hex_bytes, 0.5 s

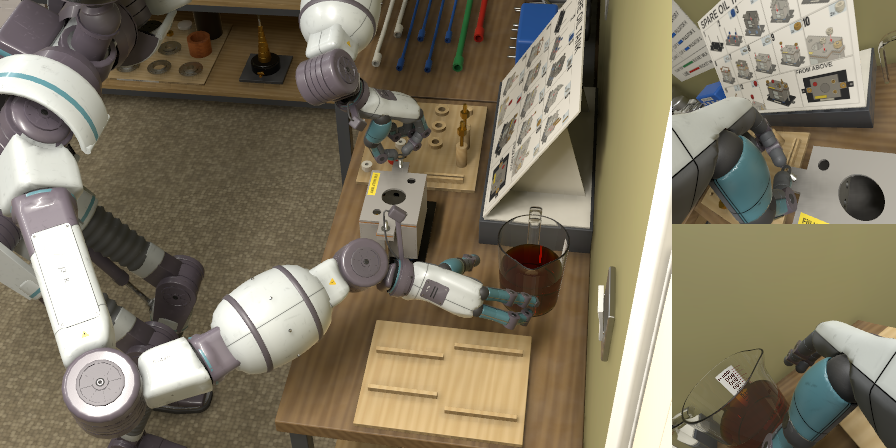R 180 1296 1170, 70 49 52, 60 0 -80, 116, tips 22 -11 153, 30 126 155, 6 126 154. L 26 1254 1469, 3 100 2, -88 3 -48, 0, tips 25 -43 134, 28 -71 135, 9 -55 84. Base. Camera 2238, -5 70 72, 100 7 0

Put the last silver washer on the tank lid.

8008008008008008000538008008008008008008008008007EC8038C9800800800FFF800800800800800800800800800800800800
